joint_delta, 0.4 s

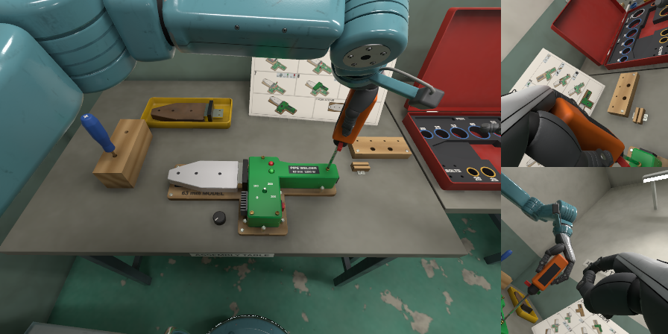R joints -10 83 7 90 2 65 73, 462 -371 975, 37 72 -58, 26 52 81, 0, tips 33 78 95, 29 110 121, 6 40 65. L joints 114 -3 -93 84 68 -70 64, 517 -143 983, 2 1 -100, -87 49 -2, 34, tips 24 -21 124, 23 -72 125, 5 -68 125. Torso joints 222. Base. Head 6 53. Camera 178 7 1266, 59 6 -80, 10 -100 0

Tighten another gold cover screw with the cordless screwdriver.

R518503479497504501497500t500500500i500501500m500500500 L486498491498487507504484t497457482i498524493m500519491 B500500500 E501500
